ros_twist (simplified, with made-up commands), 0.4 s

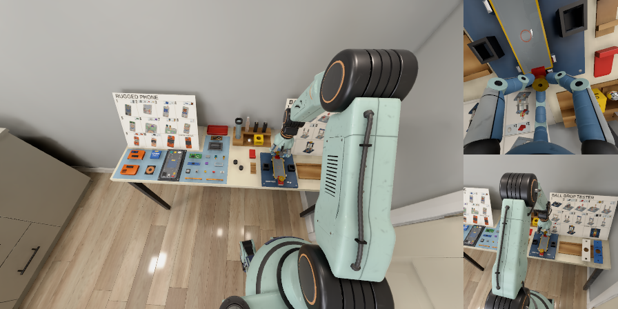R 472 -99 55, -1 0 -100, 84 55 0, 22, tips 0 -20 145, 17 8 146, -16 9 146. Base. Camera 42 202 744, 54 -6 -84, -11 -99 0

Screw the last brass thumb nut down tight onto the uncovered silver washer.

twist: {linear: {x: 0.001, y: 0.000, z: -0.001}, angular: {x: -0.01, y: 0.01, z: -2.11}}
gripper: {position: 0.007}
thumb: {thumb_x: 0.000, thumb_y: 0.000, thumb_z: 0.000}
index: {index_x: 0.000, index_y: 0.000, index_z: 0.000}
middle: {middle_x: 0.000, middle_y: 0.000, middle_z: 0.000}
cmd_vel: {linear: {x: 0.000, y: 0.000}, angular: {z: 0.000}}
